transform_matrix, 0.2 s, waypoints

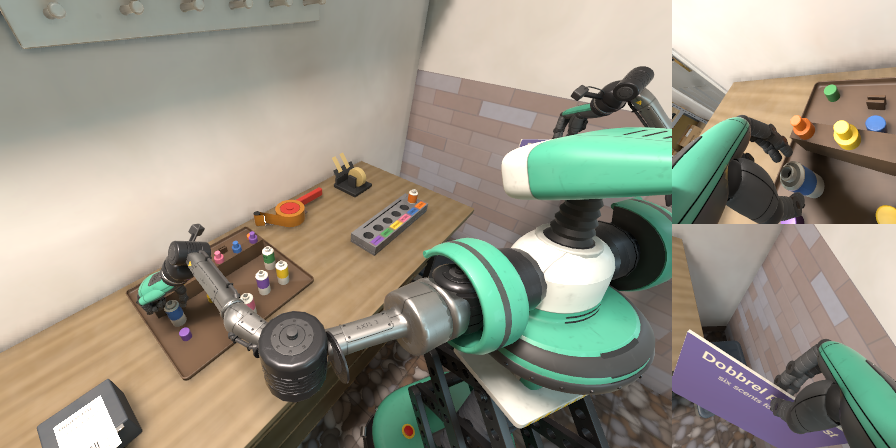R 395 -394 342, 0 0 -100, 94 -33 0, 0, tips 16 39 124, 24 52 126, 6 53 125, -10 43 56, -22 42 51. L 388 762 84, 4 1 -100, -26 -96 -2, 43, tips 15 -18 124, 24 -75 126, 6 -77 125, -10 -40 66, -21 -39 60. Base. Camera -177 538 717, 72 -27 -63, -34 -94 2
right matrix: 0.335 0.942 0.002 0.395 0.942 -0.335 -0.002 -0.394 -0.001 0.002 -1.000 0.342; gripper: 0.000; thumb: 0.016 0.039 0.124; index: 0.024 0.052 0.126; middle: 0.006 0.053 0.125; ring: -0.010 0.043 0.056; little: -0.022 0.042 0.051
left matrix: 0.963 -0.265 0.042 0.388 -0.265 -0.964 0.012 0.762 0.037 -0.023 -0.999 0.084; gripper: 0.043; thumb: 0.015 -0.018 0.124; index: 0.024 -0.075 0.126; middle: 0.006 -0.077 0.125; ring: -0.010 -0.040 0.066; little: -0.021 -0.039 0.060
base: 0.000 0.000 0.000

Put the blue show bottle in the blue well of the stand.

right matrix: 0.335 0.942 0.002 0.395 0.942 -0.335 -0.002 -0.394 -0.001 0.002 -1.000 0.343; thumb: 0.019 0.058 0.116; index: 0.021 0.041 0.121; middle: 0.006 0.045 0.121; little: -0.021 0.042 0.051
left matrix: 0.964 -0.264 0.043 0.388 -0.265 -0.964 0.012 0.762 0.038 -0.023 -0.999 0.071; gripper: 0.035; thumb: 0.015 -0.022 0.124; index: 0.024 -0.069 0.126; middle: 0.006 -0.074 0.125
